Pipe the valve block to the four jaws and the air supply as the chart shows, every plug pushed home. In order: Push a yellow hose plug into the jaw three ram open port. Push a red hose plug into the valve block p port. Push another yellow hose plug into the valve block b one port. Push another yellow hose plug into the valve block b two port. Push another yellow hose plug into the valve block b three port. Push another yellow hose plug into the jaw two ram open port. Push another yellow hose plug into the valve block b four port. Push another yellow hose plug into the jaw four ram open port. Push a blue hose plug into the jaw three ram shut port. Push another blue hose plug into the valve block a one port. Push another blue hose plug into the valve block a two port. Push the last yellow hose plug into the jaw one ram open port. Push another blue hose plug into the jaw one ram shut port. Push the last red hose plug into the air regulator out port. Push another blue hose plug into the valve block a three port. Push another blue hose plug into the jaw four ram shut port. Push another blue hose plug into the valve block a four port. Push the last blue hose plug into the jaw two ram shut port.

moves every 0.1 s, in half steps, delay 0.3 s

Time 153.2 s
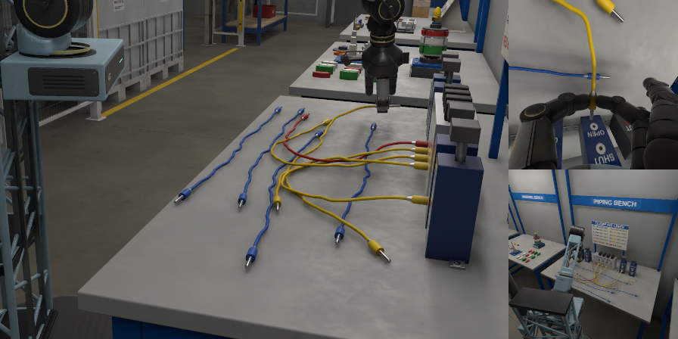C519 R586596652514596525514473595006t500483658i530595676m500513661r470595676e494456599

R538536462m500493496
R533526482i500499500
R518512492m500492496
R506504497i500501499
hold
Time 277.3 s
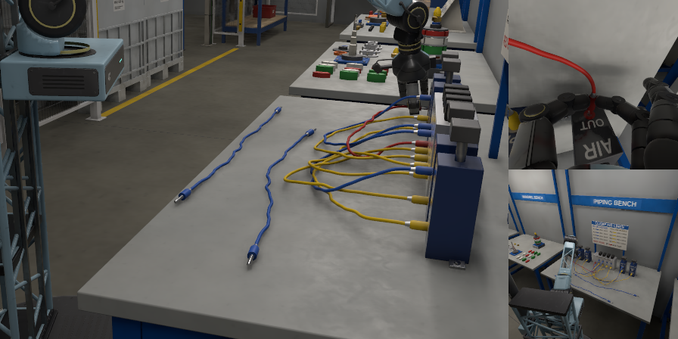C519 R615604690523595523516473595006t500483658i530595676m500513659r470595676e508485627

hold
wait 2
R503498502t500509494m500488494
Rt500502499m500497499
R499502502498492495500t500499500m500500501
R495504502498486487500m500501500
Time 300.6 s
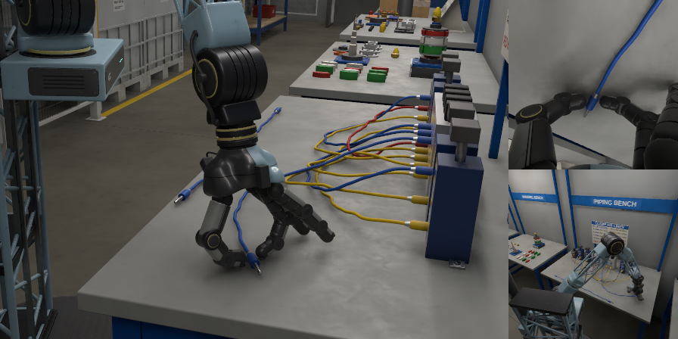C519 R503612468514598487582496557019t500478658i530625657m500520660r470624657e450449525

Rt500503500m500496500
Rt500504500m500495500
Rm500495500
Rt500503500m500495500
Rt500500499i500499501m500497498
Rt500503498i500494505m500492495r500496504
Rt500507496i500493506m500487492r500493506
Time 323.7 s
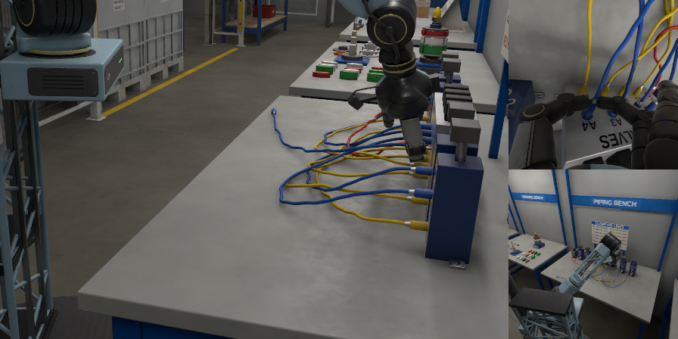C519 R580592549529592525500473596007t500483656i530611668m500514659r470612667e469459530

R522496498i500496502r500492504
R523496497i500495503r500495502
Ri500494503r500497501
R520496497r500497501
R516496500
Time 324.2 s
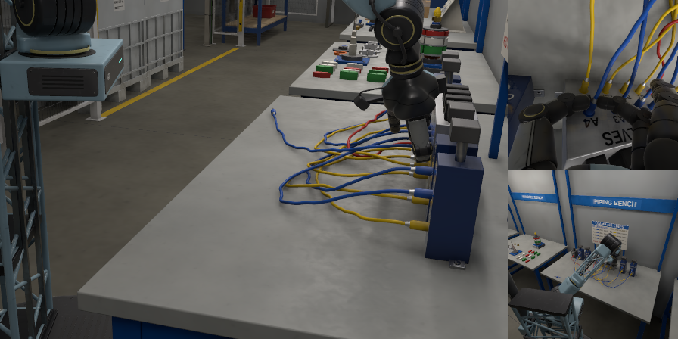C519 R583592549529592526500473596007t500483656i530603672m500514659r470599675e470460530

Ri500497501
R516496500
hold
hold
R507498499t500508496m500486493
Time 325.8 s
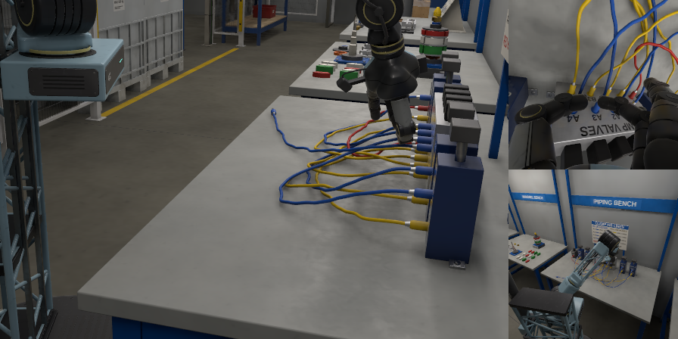C519 R571583560526592528486475596015t500479656i530598674m500518659r470598675e461450533

R448498624495452502500i500513490r500511491
R451502624495452502500
R453504623495454502500r500504497
R453504623496454500500i500504497
R452504625496454500500
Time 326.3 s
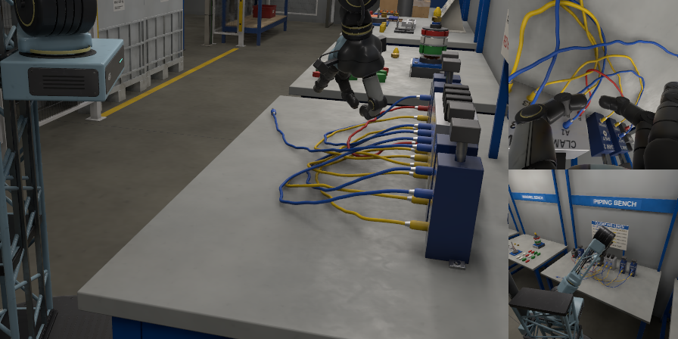C519 R555582591512594530447481582018t500478658i530622660m500519660r470622659e461444542

R451504624494454499500i500502498
R454504626495454497500i500501499e531494554
R452504625497454498500e533498555
R453502623497454498500
R452504625496454495500
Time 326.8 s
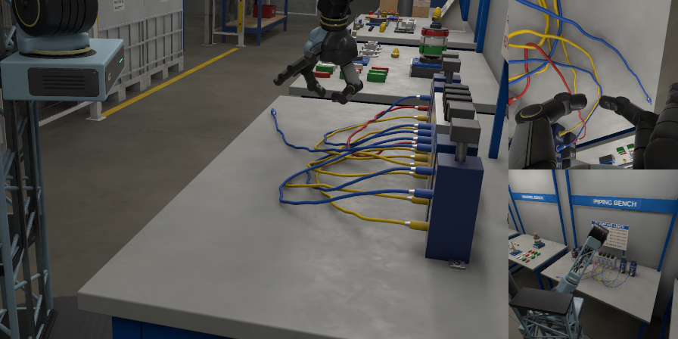C519 R542583624501596528417486554018t500478658i530625657m500519660r470624657e469442554

R450504625496454495500
R451504624498454496500
R453512623498454496500
R455522619498456495500
R454540614498456495500
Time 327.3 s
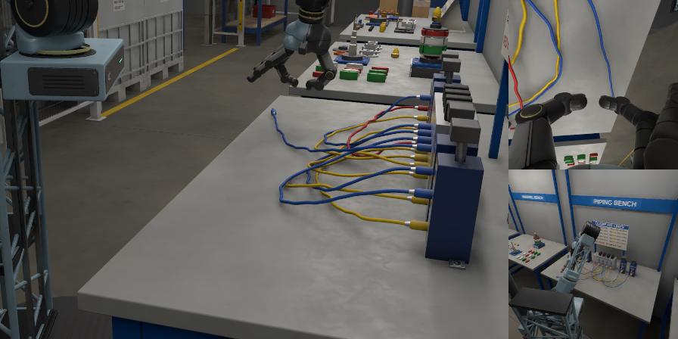C519 R529584657494597523401490514018t500478658i530625657m500519660r470624657e478443571

R457558604498456495500
R467566587498462495500
R473564568500472496500
R480552544502482497500
R489538528501490498500
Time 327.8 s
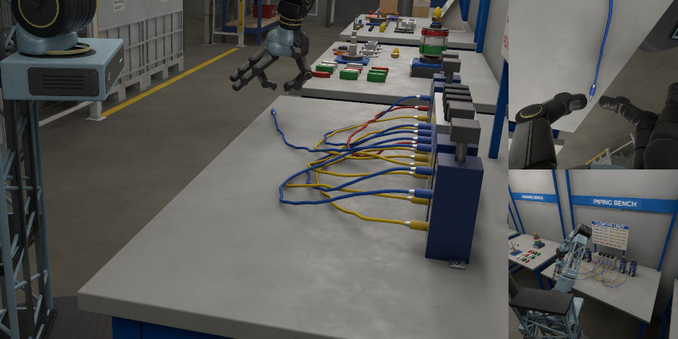C519 R518596686490598517404495474018t500478658i530625657m500520660r470624657e492454592

R495518513
hold
hold
R501500498
hold
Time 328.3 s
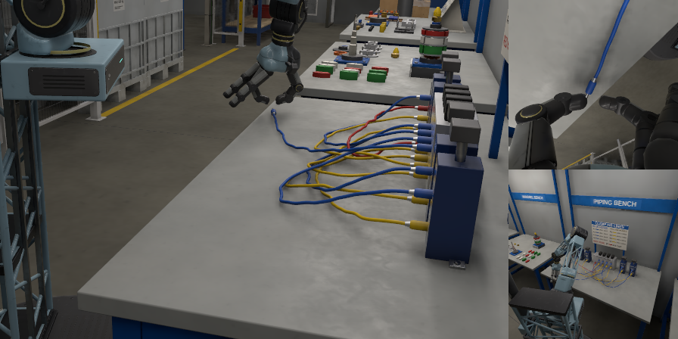C519 R515604693489598516406496465018t500478658i530625657m500520660r470624657e497459599

hold
R500498500
R502498501
hold
hold
hold
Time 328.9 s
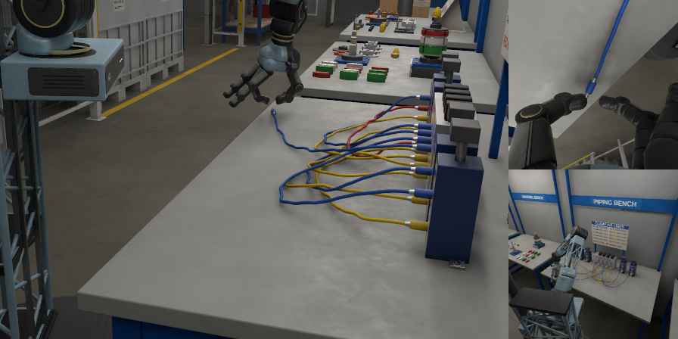C519 R515604693490598517406496466018t500478658i530625657m500520660r470624657e497459599

R505512491500498500500
R509524484500496500500
R507528488
R500526496
R500522500
R500518500
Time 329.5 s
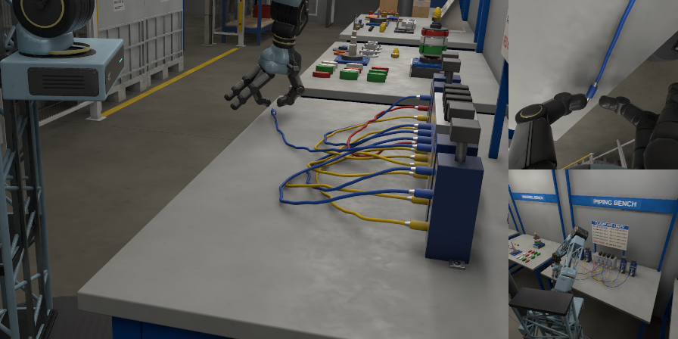C519 R516608691489598516407496464018t500478658i530625657m500520660r470624657e499462598

R500512500
R498506499
hold
hold
R500502500
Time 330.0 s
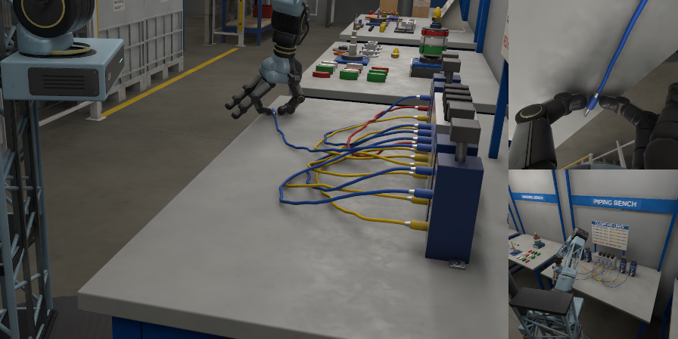C519 R517612691489598516407496464018t500478658i530625657m500520660r470624657e500464600

hold
Rt500501500m500499500
Rt500504500m500495500
hold
Rt500504500m500495500
Rt500499500m500498499
Rt500503498i500495504m500492496r500497502
Rt500506496i500493506m500487492r500493506
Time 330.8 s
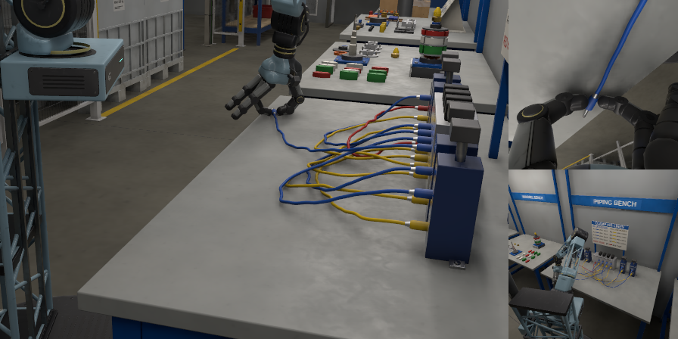C519 R516612691489598516407496464012t500481657i530625657m500516660r470624657e500464600

Rt500508496i500492506m500487493r500493506
R500498500t500509496i500492506m500488494r500492506
R500490500i500492506r500492506
R500478500t500509496i500492505r500492506
R500464500i500492505m500487494r500492505
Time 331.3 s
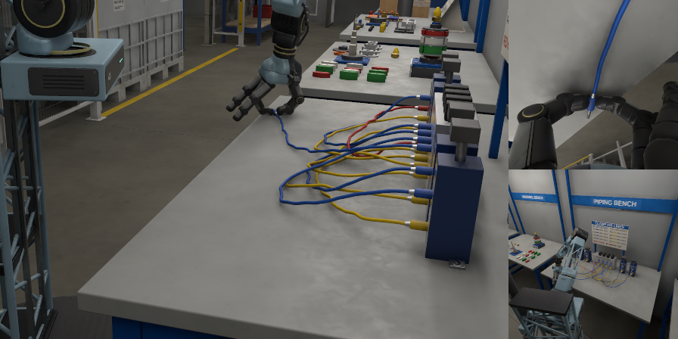C519 R516613691489598516407496464008t500482657i530617663m500513658r470618663e500464600

R500458500t500509495i500492505
R500462500i500492505
R500472500i500492505r500495503
R500484500i500492504r500493504
hold
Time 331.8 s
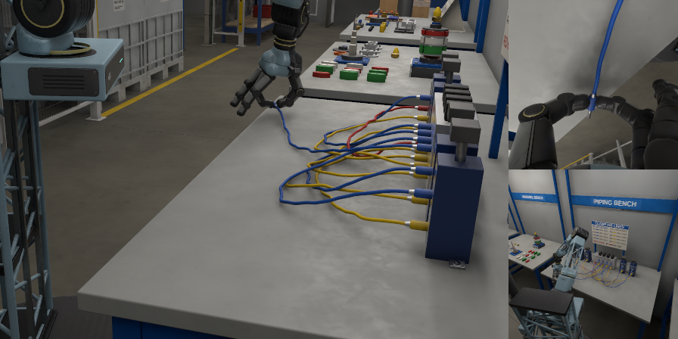C519 R516605691490598516407496464007t500482657i530605671m500513659r470606671e497459597

hold
hold
R509480492500512500500t500513493i500499500m500482490
R522460482499524502500t500513492m500481489r500499500
R534444473500538504500t500514492m500480489
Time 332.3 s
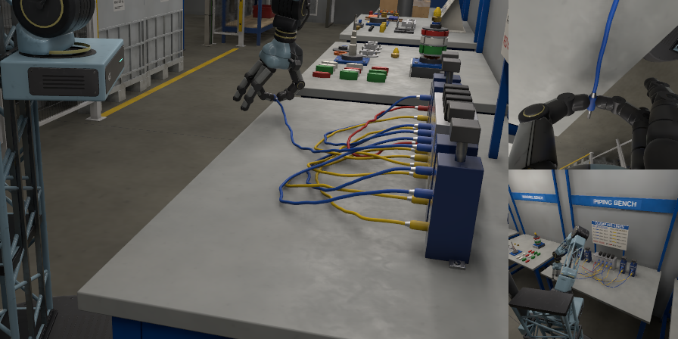C519 R516602691489598516407496464007t500482657i530596676m500513659r470599675e496459596

R543440465499550506500r500499500
R552442456500558509500r500497501
R564450449501562507500
R574466443501564507500
R576478439502564508500
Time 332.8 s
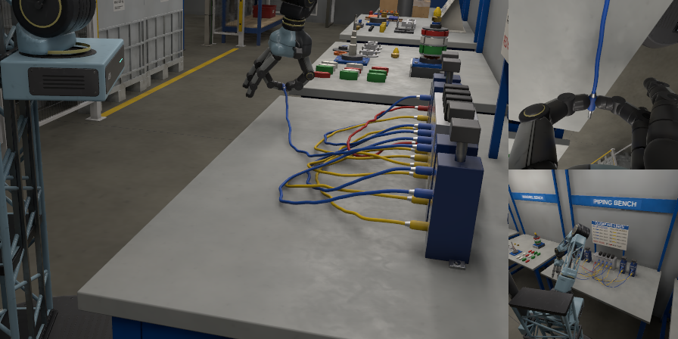C519 R524590684492598519400493496006t500483657i530595676m500513659r470597675e488449590

R577490438503564506500
R578498436503562506500
R577500438503562506500
R577500438504564505500
R577500438505564503500
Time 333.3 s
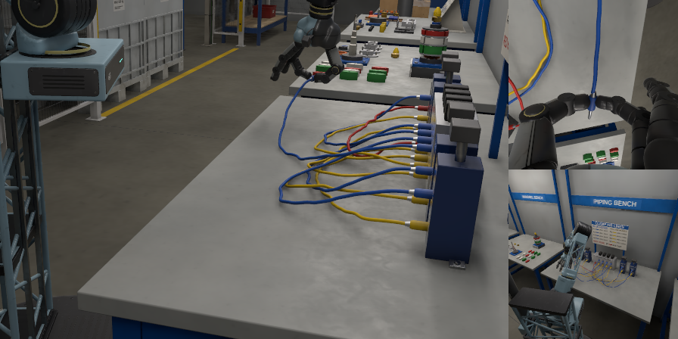C519 R544583669498597524416485552006t500483657i530595676m500513659r470595676e484446584

R577500438505564503500
R577500438507562504500
R576500439508562502500
R577506440506564501500
R579512446505560498500
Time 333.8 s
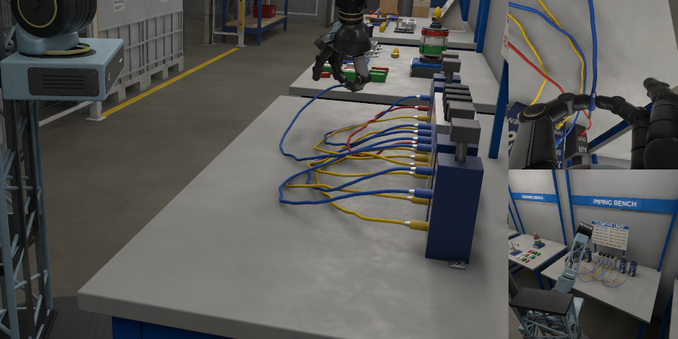C519 R565583653508596527461478589006t500483657i530595676m500513659r470595676e484447582

R579520453504546498500
R576526460503530499500
R561528473
R543524485
R520512493499500497500
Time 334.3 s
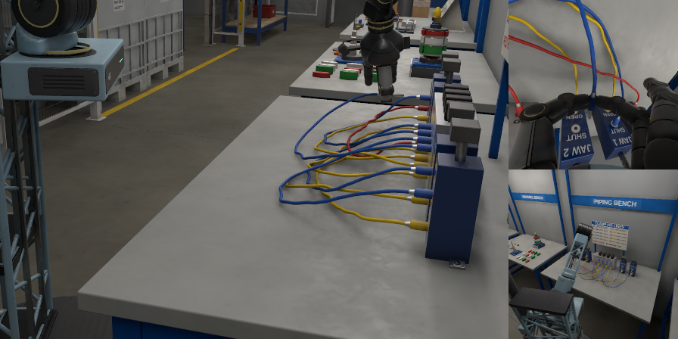C519 R587586638520595525509472596006t500483657i530595676m500513659r470595676e490452584

R508502498
hold
R500500500
hold
hold
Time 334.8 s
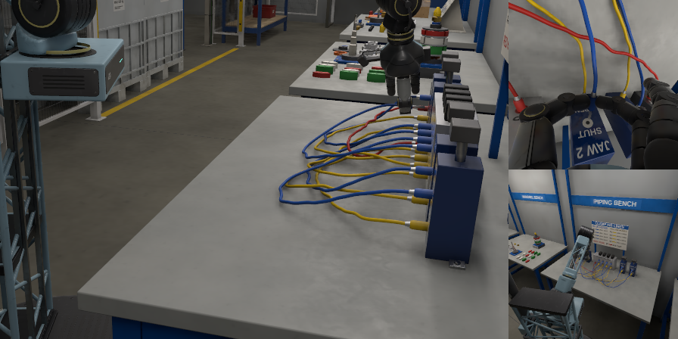C519 R595590635521594525513472595006t500483657i530595676m500513659r470595676e493457583

R506500497498498499500
R511502493498496499500
R513502494
R511502497
R511500497
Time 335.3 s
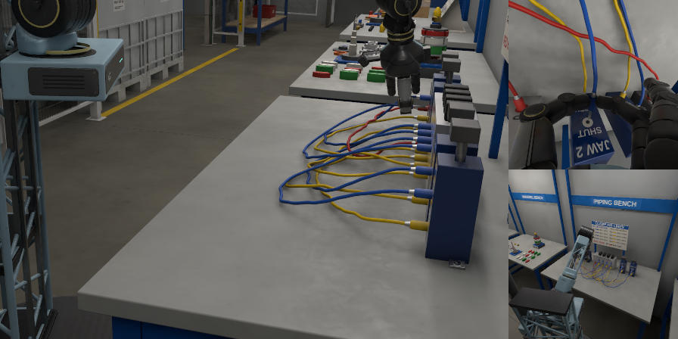C519 R596591635522595524511473596006t500483657i530595676m500513659r470595676e494458583

R511500497
R510498499
R511496501t500514491m500480490
R511496501
R512498500
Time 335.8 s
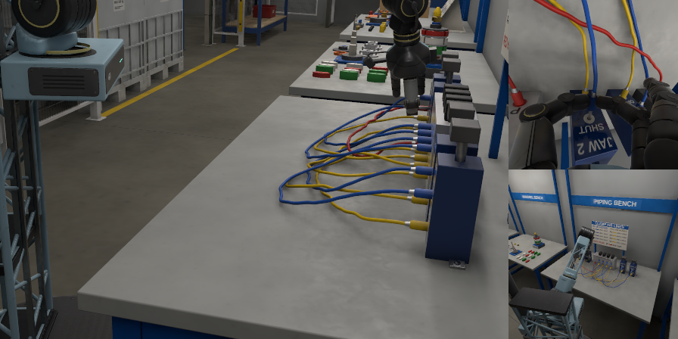C519 R599591634521595525511473596006t500483657i530595676m500513659r470595676e495460583

R510498499
R513498498
R513498498
R513498498
R509498500
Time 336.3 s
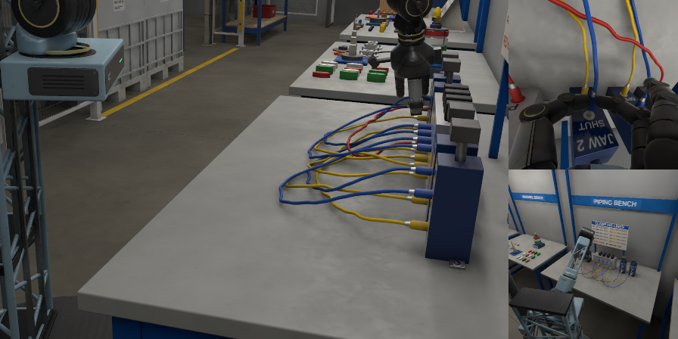C519 R601591634521595525511473596006t500483658i530595676m500513660r470595676e497461583

hold
hold
R504498500t500511493m500485492
R502500501t500504498m500494498
R499502502498494495500t500499500m500499500
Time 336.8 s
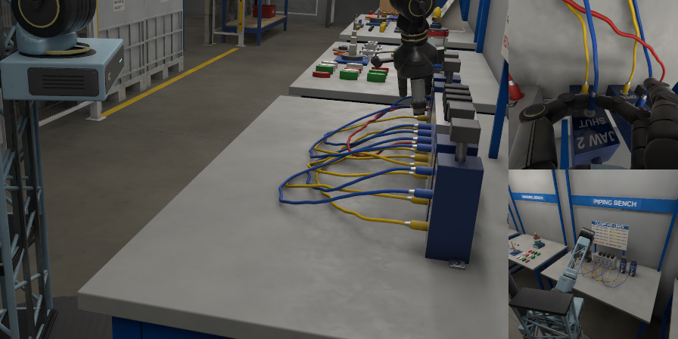C519 R602591633521595524511473596006t500483658i530595676m500513660r470595676e497462583

R494504503498490487500m500501500
R489508503499488486500t500499500
R486508504498488487500t500499500m500501500
R491506504498492492500t500497500m500502500
R496502502t500495500i500510495m500505499r500510495
Ri500516491r500517491
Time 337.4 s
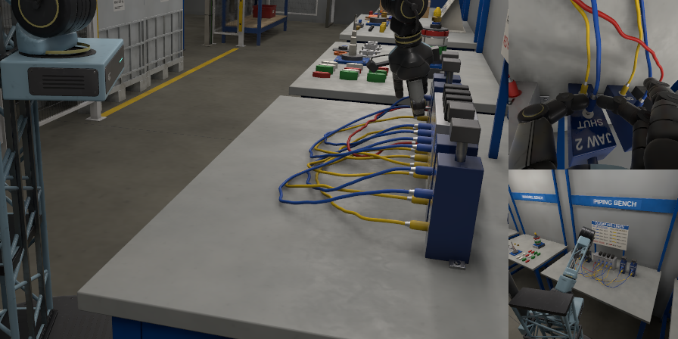C519 R601591634528593525501474596011t500481658i530595676m500515661r470595676e495459582

Ri500517490m500503500r500517490
Rt500504500i500521485m500498500r500521485
R499500502503500499500t500507500m500495500
R497500501
R497500501t500499500m500495500
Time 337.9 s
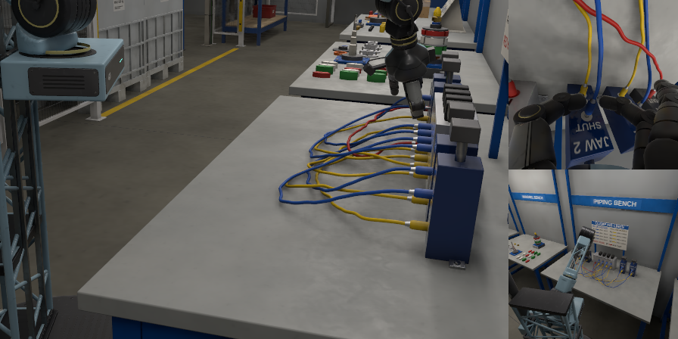C519 R600592634529592525499474597019t500477658i530615664m500519660r470615665e495459582

R501500503t500498500m500495500
Rt500504497i500498502m500493496r500499501
R501500498500502500500t500512494i500496504m500486491r500495504
R504498498t500517491i500493506m500480486r500491507
R509498496t500516491i500492506m500478485r500492506
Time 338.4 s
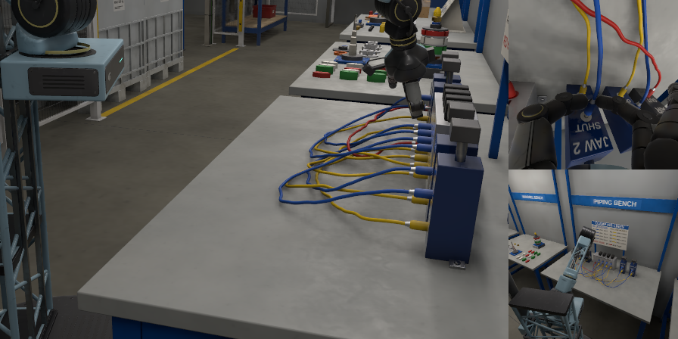C519 R600592635529592526499473596010t500480658i530624657m500513660r470624657e495459581

R514498496t500516491i500492506m500476485r500492506
R516498495t500516491i500492506m500475484r500492505
R519498495i500492505r500492505
R522496494i500492505r500492505
R525496493i500492505r500492505
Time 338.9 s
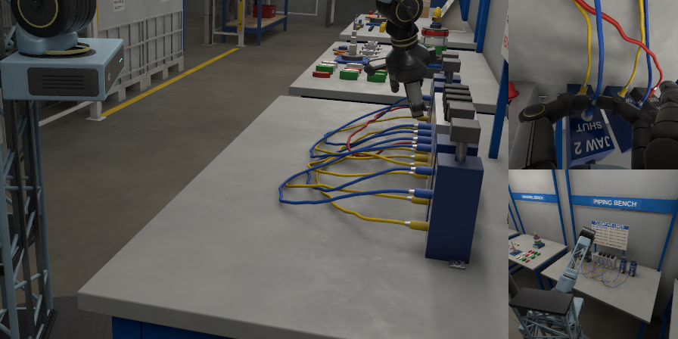C519 R601592634529592526500473596006t500483656i530613666m500513658r470612667e495460581

R524498495t500516491i500492505r500492505
R522496494i500492504r500491504
R519496495i500493503r500494503
R522496494i500495502r500495502
R519496495
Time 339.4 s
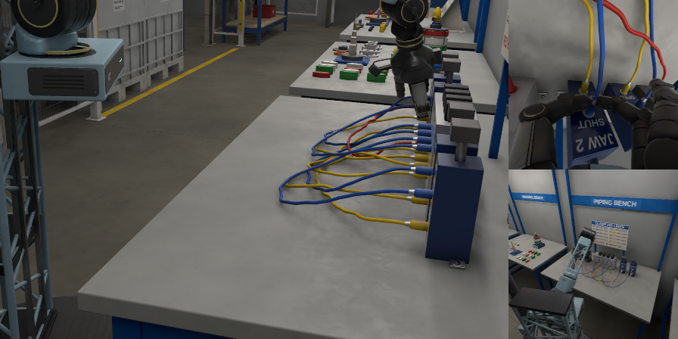C519 R604592633529592526500473596006t500483656i530601674m500513658r470600674e496461581

R516496495
R514496496
R513496498
hold
R514496496
hold
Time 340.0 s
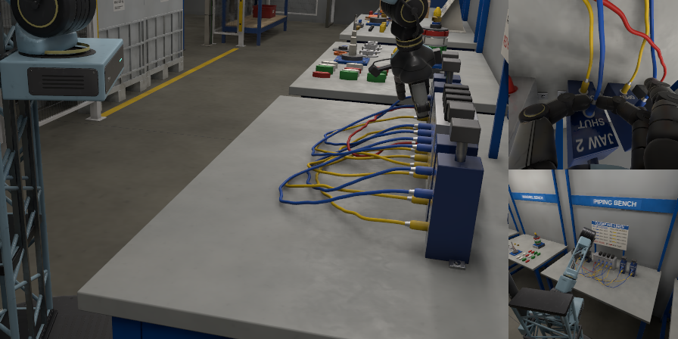C519 R604592633530592526500473596006t500483656i530596675m500513658r470595676e496461581

Ri500499501
R506498497t500508495i500507497m500485490r500508496
R499500497t500494500i500519489m500504499r500520489
R498500499t500483501i500524485m500518501r500522487
R498498499t500481502i500521485m500521502r500519487
R489484499m500517502r500513490
R476470498500502500500t500493501m500507501
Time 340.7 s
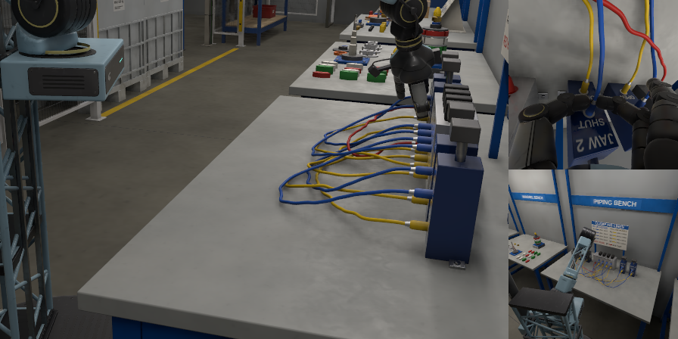C519 R603592633530592526500473596011t500481656i530608669m500515658r470608669e496461581

R453456501497504501500t500498500i500504496m500501500
R433454508494506503500
R412452521489508507500
R398454534485512510500
R390454539482514511500
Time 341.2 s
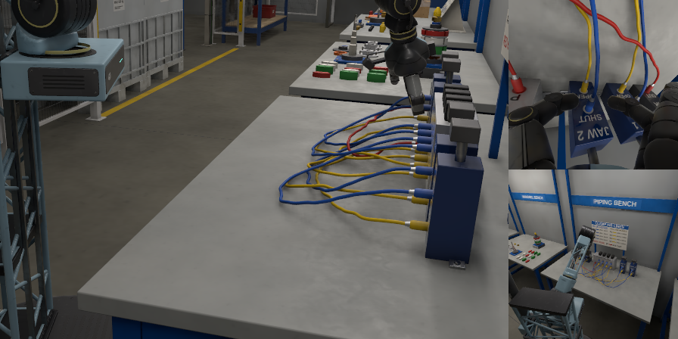C519 R596585633530592524502474596046t500464658i530622660m500534660r470625657e488450583

R390454539481514512500
R391454537480516514500
R395454535483516513500
R405462534484514512500
R421472526487510511500
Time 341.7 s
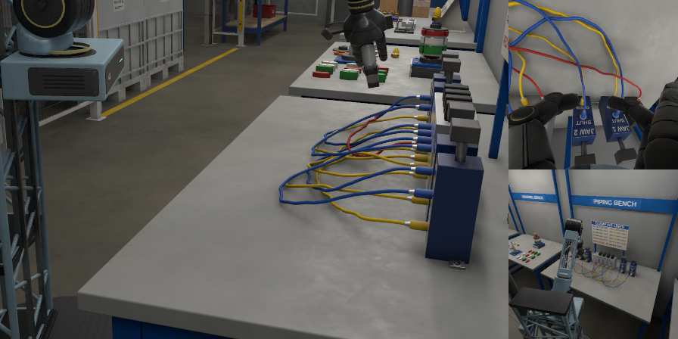C519 R569573641525596509515487598045t500464658i530622660m500533660r470625657e468431603

R441484519492506509500
R458490513
R477496508
R492500502499500502500
R500502500
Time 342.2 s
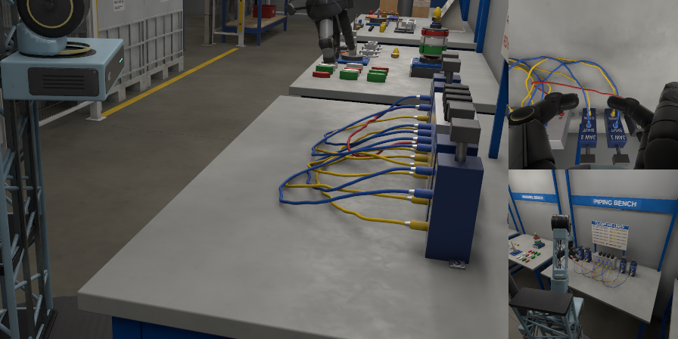C519 R548566648518598497525499597045t500464658i530622660m500533660r470625657e455423611

hold
R496500500
R477500503
R452500507
R424498512
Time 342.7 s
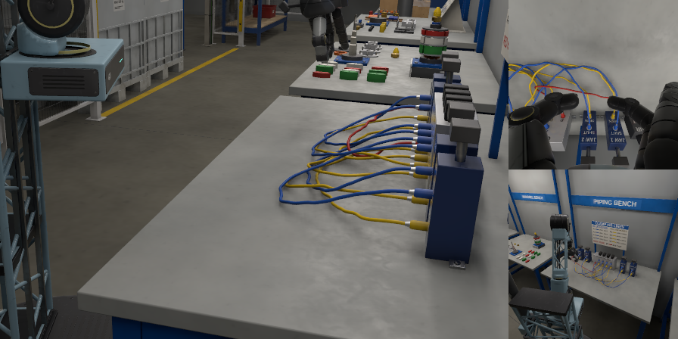C519 R546565648517598496525499597045t500464658i530622660m500533660r470625657e455423612

R406498516
R393500515
R387500517
R397498515
R414498513
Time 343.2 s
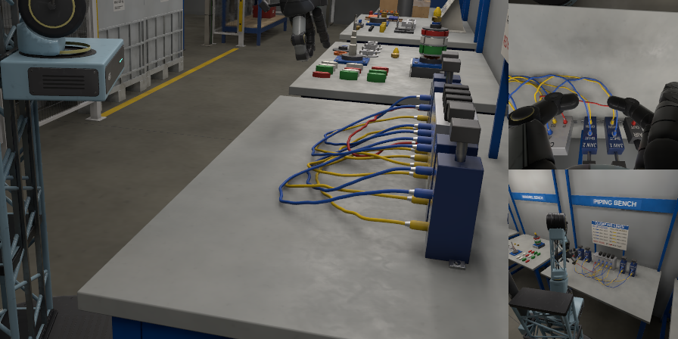C519 R528565651517598496525499597045t500464658i530622660m500533660r470625657e441417612

R438500508
R457500508
R477500503
hold
hold
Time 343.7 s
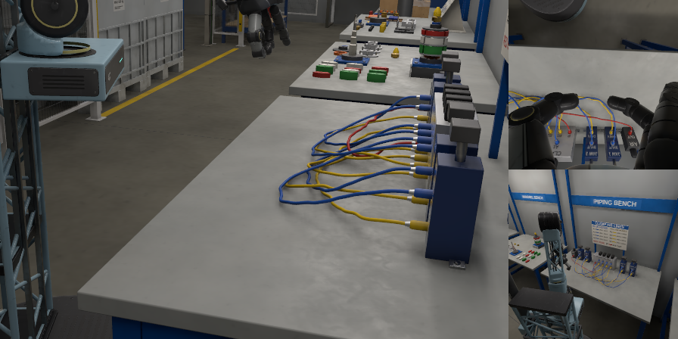C519 R505565654518598496525499597045t500464658i530622660m500533660r470625657e428413612

hold
hold
hold
hold
hold
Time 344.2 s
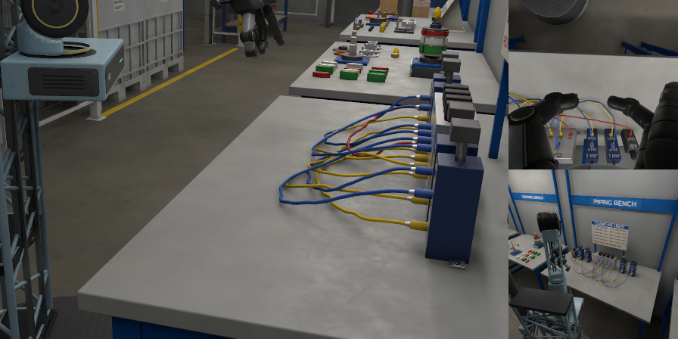C519 R504565654517598496525499597045t500464658i530622660m500533660r470625657e427413612

hold
R500500500
hold
hold
hold
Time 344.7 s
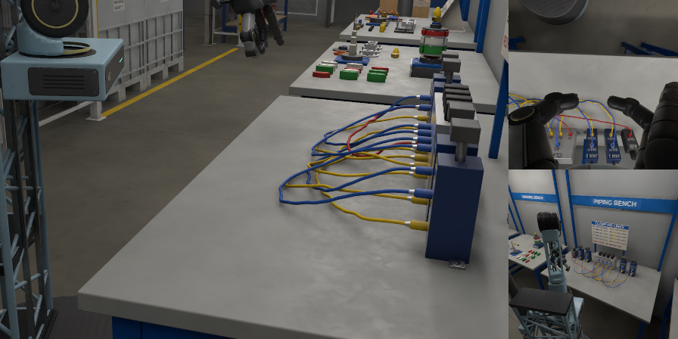C519 R504565654517598496525499597045t500464658i530622660m500533660r470625657e427413612

hold
hold
hold
hold
hold
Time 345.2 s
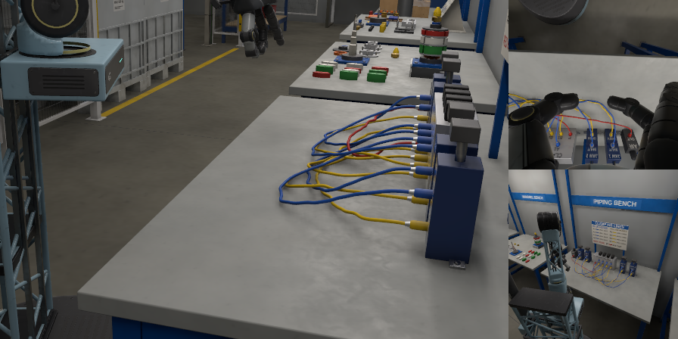C519 R504565654517598496525499597045t500464658i530622660m500533660r470625657e427413612

done
